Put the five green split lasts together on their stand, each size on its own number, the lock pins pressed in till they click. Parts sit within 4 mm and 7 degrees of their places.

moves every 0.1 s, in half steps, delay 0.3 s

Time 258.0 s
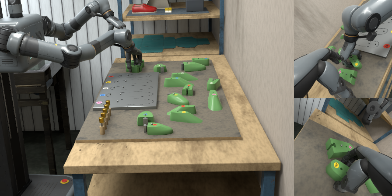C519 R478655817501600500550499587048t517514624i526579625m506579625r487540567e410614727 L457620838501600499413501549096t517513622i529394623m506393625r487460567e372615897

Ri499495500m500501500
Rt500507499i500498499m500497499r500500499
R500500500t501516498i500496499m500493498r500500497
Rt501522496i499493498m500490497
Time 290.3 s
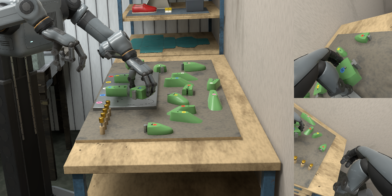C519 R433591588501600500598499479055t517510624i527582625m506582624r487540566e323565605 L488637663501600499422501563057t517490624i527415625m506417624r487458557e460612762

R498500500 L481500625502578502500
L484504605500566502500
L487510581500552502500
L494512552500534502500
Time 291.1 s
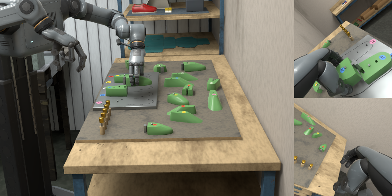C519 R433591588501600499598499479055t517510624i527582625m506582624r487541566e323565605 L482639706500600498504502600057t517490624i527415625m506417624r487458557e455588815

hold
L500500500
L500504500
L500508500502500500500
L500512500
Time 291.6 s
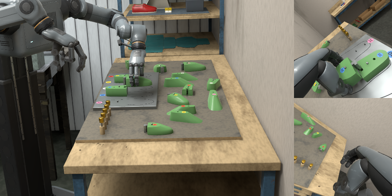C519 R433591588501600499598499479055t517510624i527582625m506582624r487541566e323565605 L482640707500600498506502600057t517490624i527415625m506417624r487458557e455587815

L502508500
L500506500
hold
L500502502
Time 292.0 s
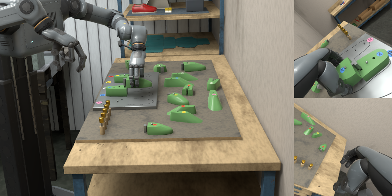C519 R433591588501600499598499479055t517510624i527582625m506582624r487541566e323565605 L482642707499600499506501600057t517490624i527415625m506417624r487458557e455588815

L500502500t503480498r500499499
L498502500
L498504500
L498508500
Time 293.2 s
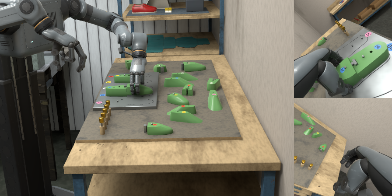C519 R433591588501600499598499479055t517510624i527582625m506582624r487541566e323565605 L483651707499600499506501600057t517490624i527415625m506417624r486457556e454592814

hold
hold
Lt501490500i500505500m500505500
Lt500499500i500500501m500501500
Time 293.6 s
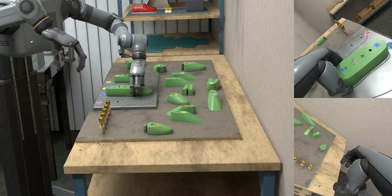C519 R433591588501600499598499479055t517510624i527582625m506582624r487541566e323565605 L482651707500600499506501600057t517490624i527415625m506417624r486457556e454592814

L500500500t500501500i500499500m500499500
L500498500t500501500i500499500m500498500
L500494500t500502500i500498500m500498500
L502486502t500499500i500502500m500500501r500502507
L509462507500498502500t500494500i500502500m500503500r500503510
L520440515501498504500t500487499i500505499m500507499r500502506
L544430531501498508500t501481498i499508499m500509498r500500499
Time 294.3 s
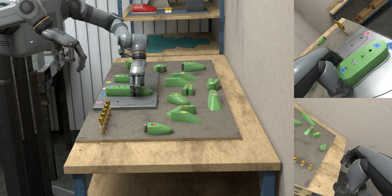C519 R433591588501600499598499479055t517510624i527582625m506582624r487540566e323565605 L482651707499600499506501600062t517492624i527413625m506415624r486457556e454592814

L567434549500498514500t500504500i500500499m500497500r500500502
L586454562501498518500i500497501
L598474572501496520500i500496501m500494501r500500504
L602492574501496520500
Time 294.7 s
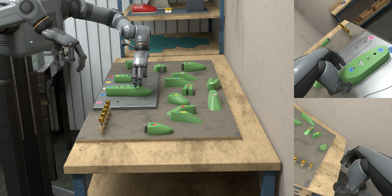C519 R433591588501600499598499479055t517510624i527582625m506582624r487541566e323565605 L489638712495600500504501600041t517478623i527420624m506422624r487460563e456583816

L602500576501496520500
L600514574501496518500t500501500
R500500500 L596526572499496518500
L581540563500496516500
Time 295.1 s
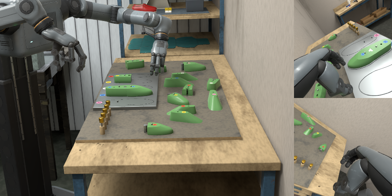C519 R433591588501600499598499479055t517510624i527582625m506582624r487541566e323565605 L507633725482598500502501600058t517490624i527416625m506416625r487460567e458582815

L565546551502496512500
L540538530503498507500
L520522515
hold
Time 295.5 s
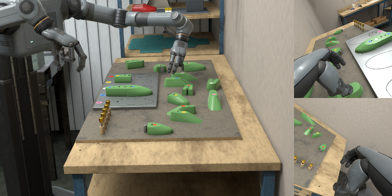C519 R433591588501600499598499479055t517510624i527582625m506582624r487541566e323565605 L528639741468595498499502600059t517491624i527416625m506415625r487460567e466587800

hold
hold
hold
hold
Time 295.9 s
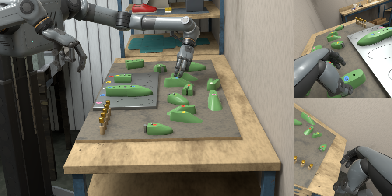C519 R433591588501600499598499479055t517510624i527582625m506582624r487541566e323565605 L532643744466594499499501600059t517491624i527416625m506415625r487460567e468588797

hold
L500500500
L502500500
hold
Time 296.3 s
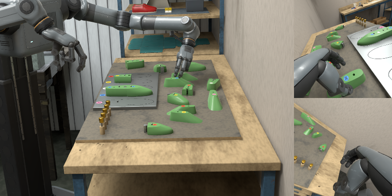C519 R433591588501600499598499479055t517510624i527582625m506582624r487541566e323565605 L532643744466594499498500600059t517491624i527416625m506415625r487460567e468588797

hold
hold
L498510500
L498522500500498502500
L498532502
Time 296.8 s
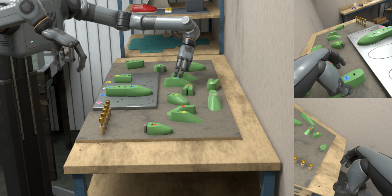C519 R433591588501600499598499479055t517510624i527582625m506582624r487541566e323565605 L532644744466594499498500600059t517491624i527416625m506415625r487460567e468588796

L500536500t500497500i500501500m500503500
L500536500t500495500i500504500m500505500
L500530500t500495500m500505500
L500520502t500495500i500504500m500505500
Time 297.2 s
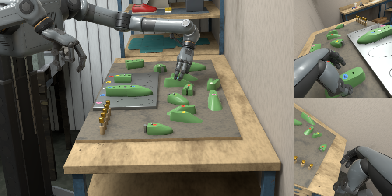C519 R433591588501600499598499479055t517510624i527582625m506582624r487541566e323565605 L532649744465594499498500600059t517491624i527416625m506416625r487460567e468590794

L498512500t500496500i500505500m500505500
L500506500t500496500i500505500m500505500
Lt500496500i499506500m500505500
Lt500496500i499506500m500499500
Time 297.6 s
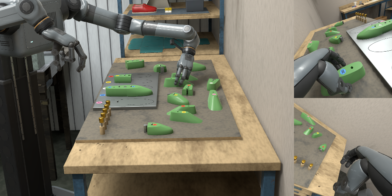C519 R433591588501600499598499479055t517510624i527582625m506582624r487541566e323565605 L532654744465594499497500600048t517485624i527420625m506422625r487460567e468592792

Lt500501500i499507500m500499500
Li499507500
Lt500495499i500503499m500504499
Lt501486498i500504498m500507498r500500497
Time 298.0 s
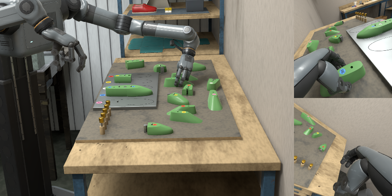C519 R433591588501600499598499479055t517510624i527582625m506582624r487541566e323565605 L532655744465594499498500600041t517483624i526427625m506424625r487460567e468592792

Lt501479496i500507498m500509498
Li499509498r500500497
Lt502481496i499510498m500509498r500500497
L498498500r500500497
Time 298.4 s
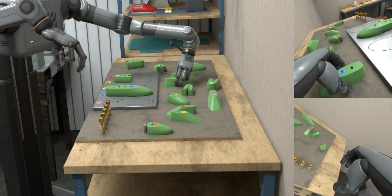C519 R433591588501600499598499479055t517510624i527582625m506582624r487541566e323565605 L532655744465594499498500600039t517483623i526429625m506426624r487460566e468592792

L498492500r500500497
L498480500r500500497
L491454495e496480528
L478432486r500499497
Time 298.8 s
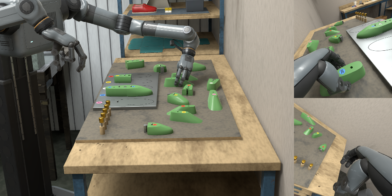C519 R433591588501600499598499479055t517510624i527582625m506582624r487540566e323565605 L532655744465594499498500600037t517481623i526429625m506426624r487460562e468592792

L453420475500502500500
L429426461500504500500
L409446449500504500500r500499499
L394470439500504502500
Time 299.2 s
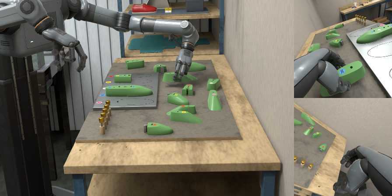C519 R433591588500600499598499479055t517510624i527582625m506582624r487541566e323565605 L529644742466594499498500600037t517481623i526429625m506426624r487459558e465587802

L386490436500504502500e471486542
L386498436498504502500e477488533
L388500436498504502500
L388498436500504500500
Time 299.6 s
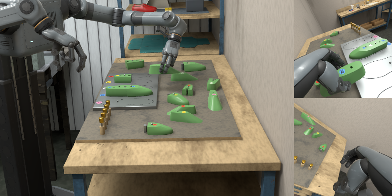C519 R433591588501600499598499479055t517510624i527582625m506582624r487541566e323565605 L508634731466594500501500600037t517481623i526429625m506426624r487458557e459584813

L390498437500504500500
L394502441498504502500
L413508450
L435512464
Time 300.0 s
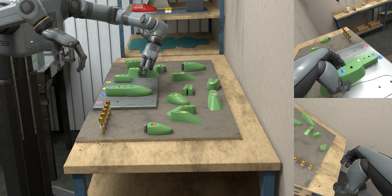C519 R433591588501600499598499479055t517510624i527582625m506582624r487541566e323565605 L487634719466594501503500600037t517481623i526429625m506426624r486458557e456583816

L461512478500502500500
L481510489
hold
L500500500
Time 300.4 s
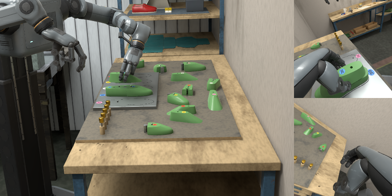C519 R433591588501600499598499479055t517510624i527582625m506582624r487541566e323565605 L467636708465594501505501600037t517481623i526429625m506426624r486458557e456586815

hold
hold
L500502500
L500504500
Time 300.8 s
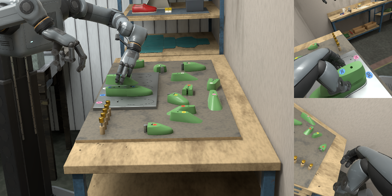C519 R433591588501600499598499479055t517510624i527582625m506582624r487541566e323565605 L466637707465594502506500600037t517481623i526429625m506426624r487458557e456587815

L498508500498498498500
L498510500
L500508502
L500506500
L500504500
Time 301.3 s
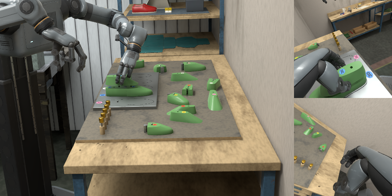C519 R433591588501600499598499479055t517510624i527582625m506582624r487541566e323565605 L465639707466594501505501600037t517481623i526429625m506426624r486458557e455587815

L500502502
L500502502
L498502500
L498504500
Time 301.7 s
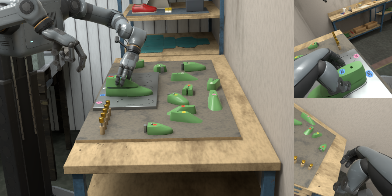C519 R433591588501600499598499479055t517510624i527582625m506582624r487541566e323565605 L466640707466594501505501600037t517481623i526429625m506426624r487458557e455588815

L500504500
L502506500
L500504500
L500502500
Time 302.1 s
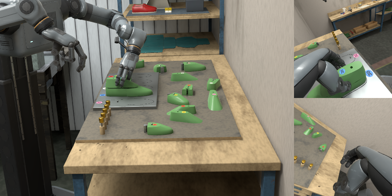C519 R433591588501600499598499479055t517510624i527582625m506582624r487541566e323565605 L465641707466594501505501600037t517481623i526429625m506426624r487458557e455588815

hold
hold
R503500507500496500500 Lt501491499i500505499m500505499
R505500517500490500500t500503500i500497500m500498500 L500498500t499500500i500501500m500501500
R514500543500478500500t500509500i499492500m500492500 Lt500501500i500499500m500499500
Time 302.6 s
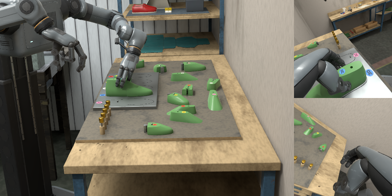C519 R433591588501600499598499479055t517510624i527582625m506582624r487541566e323565605 L466642707466594501505501600037t517481623i526429625m506426624r487458557e455589815

R524502570500464500500t500512500i499488500m500488500 L500496500t500501500i500498500m500498500
R532510596500450500500t500511500i499490500m500489500 L500492500t500501500i500497500m500497500
R537524613500440500500t500504500i500498500m500499500 L502482500t500499500i500499500m500500499
R542546622500436500500t500499500i500499500m500499500 L512456502500496498500t500505500i501494500m500495500r500501502
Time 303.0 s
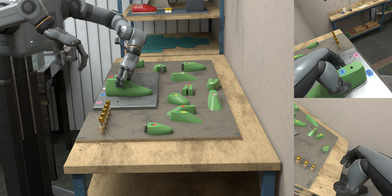C519 R435591593501600499599499487049t517514624i526579625m506580624r487541566e324566605 L466642707466594501505501600040t516483623i526428625m506425625r487458557e455588815

R542564624500434500500t500499500 L529430507501490496500t500509500i501489500m500491500r500501505
R541576626502434500500t500506498i500496499m500495499r500500499 L557418513501480494500t500507500m500492500r500502506e506446515
R542578624502436500500t500502500i500498500m500498500r500499500 L584424519501472492500r500501506e504446515
R539578617500440498500t500504500i500498500m500499500r500499500 L608448523502464490500m500499500r500501505e500460512
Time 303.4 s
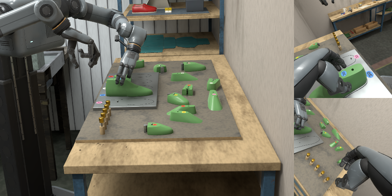C519 R442596616500600499596500528033t517522624i526571625m506572624r487541566e334574603 L466637707467594500504501600044t516484624i526425625m506423624r487458557e455586816

R536578607500444498500t501509498i500496499m500497499r500500498 L622472525502458490500e501472506
R526580579500458500500t500501500i500499500m500499500r500501500 L630488526502454488500r500500502
R517578549500474500500t500497501i500502501m500501501 L629496528504454488500
R507572523502488498500i500503501m500502501r500500502 L628500526506454489500
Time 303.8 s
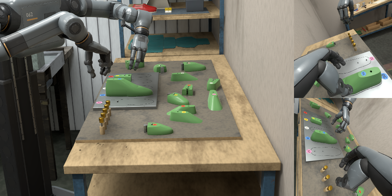C519 R452615645501600500568500573026t517526623i525568624m506569624r487540566e355589606 L487621711474596494480501598060t516491623i527415625m506415624r487460565e456575819

R499562506502496498500 L626500524506454489500
R498544500 L628500524508454487500
R500522500 L630502526508454487500
R500508500 L631504528510454489500
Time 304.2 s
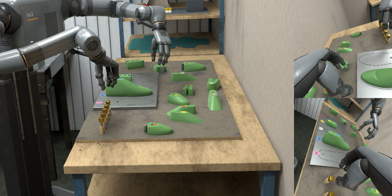C519 R456629654501600500554500584027t517525624i525569625m506569625r487541566e360594610 L512620716482598490452501588060t516491623i527415625m506415624r487460566e458574817

L629504528509454491500
L626502524509456491500
L618502520511458492500
L602502518511464494500
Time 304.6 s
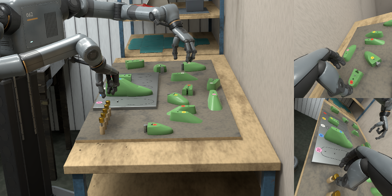C519 R455636654501600500554499584028t517525624i526569625m506569625r487540567e359597611 L543620723494599492423500564060t516491623i527415625m506415624r487460566e466579806

L579502514509472495500
R500500500 L547502507505482497500
L522502503503492496500
L506502501
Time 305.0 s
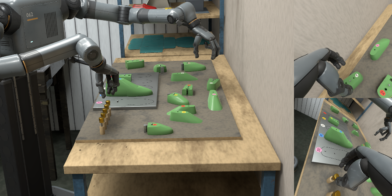C519 R455636654501600500554499584028t517525624i526569625m506569625r487540567e359597611 L567620727499600497408500540060t516491623i527415625m506415624r487460566e473580791

hold
hold
hold
hold
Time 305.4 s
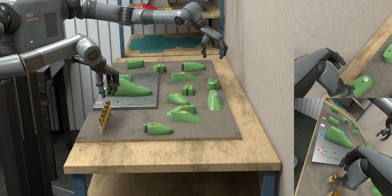C519 R455636654501600500554499584028t517525624i526569625m506569625r487540567e359597611 L572620728500600499406501534060t516491623i527415625m506415624r487460566e474580788

R500508500
R500516498
R500524498500500502500
R500526498
R500526500
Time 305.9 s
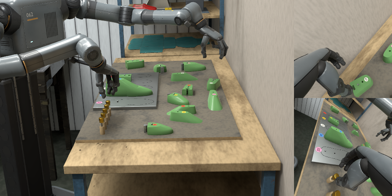C519 R456636654501600500554499584028t517525624i526569625m506569625r487540567e359597611 L572620728501600499406501534060t516491623i527415625m506415624r487460566e474581788

R500522500t500504500i500497500m500497500
R500516500t500507500i499495500m500495500 L500498500
R500510500i499495500m500495500
Rt500505500i499494500m500495500
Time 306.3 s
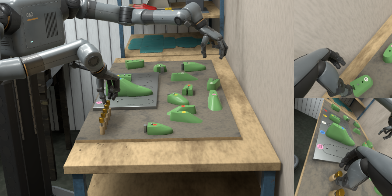C519 R456642654500600500554500584028t517525624i526569625m506569625r487540567e359598612 L572620728501600499406501534060t516491623i527415625m506415624r487460566e474581788

Rt500505500i499494500m500495500
Rt500505500i499494500m500495500
Rt500500499i500499500m500495500
Rm500495500
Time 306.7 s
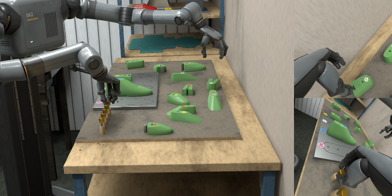C519 R456644654500600500554500584014t517532624i525562625m506563625r487540567e359599612 L572620728501600499406501534060t516491623i527415625m506415624r487460566e474580788

Rt500506498i500495498m500499499
Rt501514497i499492498m500498498r500500498
Rt501518495i499491497m500496497r500500497
Rt502516496r500500497
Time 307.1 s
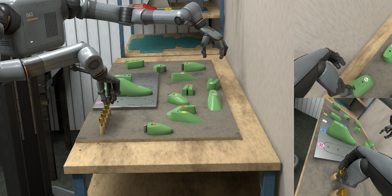C519 R456644654500600500554500584012t517531624i525561625m506558625r487540567e359599612 L572620728501600499406501534060t516491623i527415625m506415624r487460566e474580788

R500492500i499490497m500494497r500500497
R500480500r500500497
R500456502r500500497
R499434506
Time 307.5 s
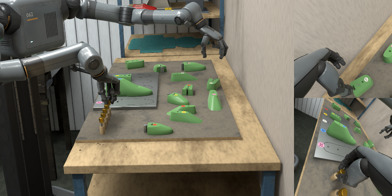C519 R456644654500600500554500584009t516534624i525560625m506559624r487540564e359599612 L572620728501600499406501534060t516491623i527415625m506415624r487460566e474580788

R501416520500496500500r500500497
R502408541500488500500t503516494i499489496m500493497
R503408573500480500500t503518494i499488496r500501497
R504418602500472500500t503519493m500492496
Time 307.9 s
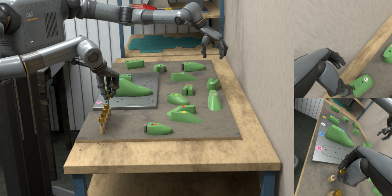C519 R456636654500600500554500584009t516534624i525560625m506558624r487540561e359597611 L572620728501600499406501534060t516491623i527415625m506415624r487460566e474580788

R506440618500468500500m500492497
R505462624500466500500r500501499
R505482626502464500500i499487496
R505494622502466500500
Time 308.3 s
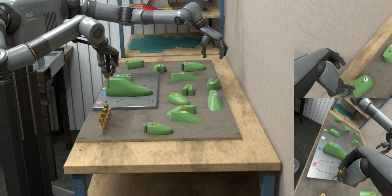C519 R456617669501600500542500591008t516534624i525560625m506558624r487541558e370591611 L572620728501600499406501534060t516491623i527415625m506415624r487460566e474580788

R504498608500470500500
R503500585500476498500
R500500555502486498500
R500498526502494500500
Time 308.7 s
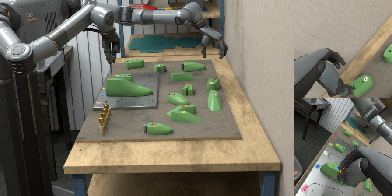C519 R458612695500600500518500598008t516534624i525560626m506558624r487542557e389590621 L572620728501600499406501534060t516491623i527415625m506415624r487460566e474580788

R499498508
hold
R500500498500500498500
R500500500
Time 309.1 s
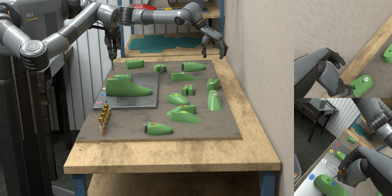C519 R458612709500600500506500600008t516534624i525560626m506558624r487542557e397590628 L572620728501600499406501534060t516491623i527415625m506415624r487460566e474580788

hold
hold
R498508500502500500500
R498516500504500503500
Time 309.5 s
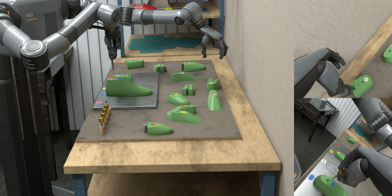C519 R458612709501600500505500600008t516534624i525560626m506558624r487542557e397590628 L572620728501600499406501534060t516491623i527415625m506415624r487460566e474580788

R498524500
R500526500502500500500
R500522498
R498516498
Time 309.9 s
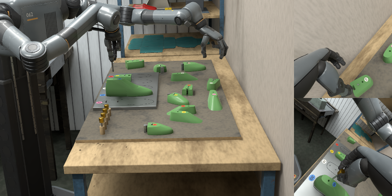C519 R458615709499600502505498600008t516534624i525560626m506558624r487542557e395591628 L572620728501600499406501534060t516491623i527415625m506415624r487460566e474580788

hold
R500502500
hold
hold
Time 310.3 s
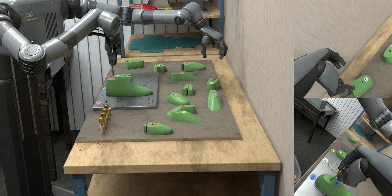C519 R458619708499600503505497600008t516534624i525560626m506558624r487542557e394593628 L572620728501600499406501534060t516491623i527415625m506415624r487460566e474580788

R500502500
R500506500502500500500
R500512500t504519494i499487495r500501500
R500514498502500502500
R500512498
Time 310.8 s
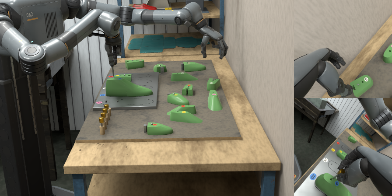C519 R458619708500600503505497600008t516534624i525560626m506558624r487542557e394593628 L572620728501600499406501534060t516491623i527415625m506415624r487460566e474580788

R498508500
R498506502
R500506500
R500508500
